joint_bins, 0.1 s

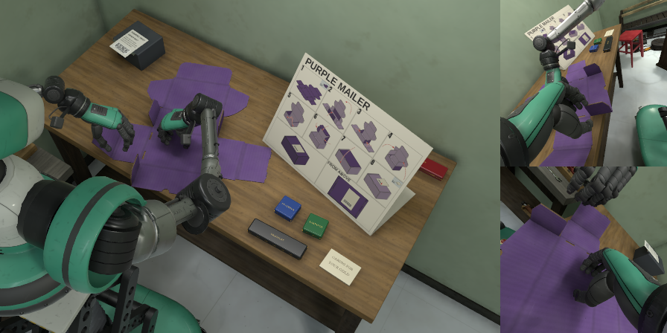R joints 48 15 -53 55 80 -68 -74, 505 -29 818, 0 0 -100, -7 100 0, 42, tips 14 18 124, 21 75 126, 4 75 125, -13 76 122, -28 78 110. L joints 34 52 -54 113 79 -51 -17, 373 69 913, -16 -18 -97, -47 88 -9, 30, tips 15 -24 124, 21 -69 125, 4 -70 125, -12 -70 122, -28 -72 109. Torso joints 347. Base. Camera -241 -602 2103, 50 22 -84, 41 -91 0

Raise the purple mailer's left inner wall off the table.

128 128 128 128 128 128 128 116 128 128 128 128 128 128 128 128 128 128 128 128 128 128 128 132 123 125 127 125 123 119 88 128 129 128 128 127 128 128 127 128 128 127 128 128 128 128 128 128 128 128
